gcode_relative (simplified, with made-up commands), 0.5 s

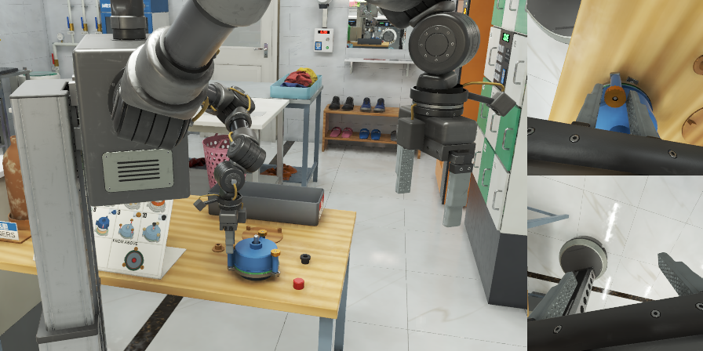R 416 -478 505, 0 0 -100, 0 -100 0, 110. L 288 242 96, 0 0 -100, 29 96 0, 33. Base. Camera 30 -1045 765, 25 91 -33, 96 -26 1

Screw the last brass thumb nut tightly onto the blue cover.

T2 G91 G1 X-0.1 Y0.2 Z0.4 A0.0 B0.0 C0.3 S33.4
